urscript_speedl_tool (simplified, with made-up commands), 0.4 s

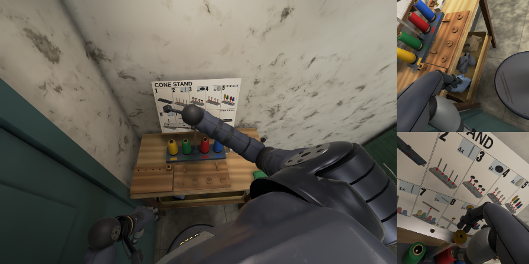R -17 546 474, -6 99 8, 28 -7 96, 32, tips 14 23 125, 24 70 125, 6 70 125, -10 40 66, -22 38 59. L -199 683 56, -14 96 -24, -58 -28 -77, 96, tips 15 12 123, 21 -106 124, 4 -106 125, -13 -107 122, -28 -104 102. Base. Head -33 52. Camera 824, 0 79 61, 100 0 0

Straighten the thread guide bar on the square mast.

right: speedl(in_tool([0.001, 0.005, -0.052, 0.00, 0.00, 0.00]), a=5)
right: rq_move(97)
right: set_thumb([0.002, -0.035, 0.000])
right: set_index([0.000, 0.035, 0.003])
right: set_middle([0.001, 0.034, 0.001])
right: set_ring([0.000, 0.000, 0.000])
right: set_little([0.000, 0.000, 0.000])
left: speedl(in_tool([0.000, 0.000, 0.000, 0.00, 0.00, 0.00]), a=5)
left: rq_move(0)
left: set_thumb([0.000, 0.000, 0.000])
left: set_index([0.000, 0.000, 0.000])
left: set_middle([0.000, 0.000, 0.000])
left: set_ring([0.000, 0.000, 0.000])
left: set_little([0.000, 0.000, 0.000])
set_base([0.000, 0.000, 0.000])
set_head([0.00, 0.00])
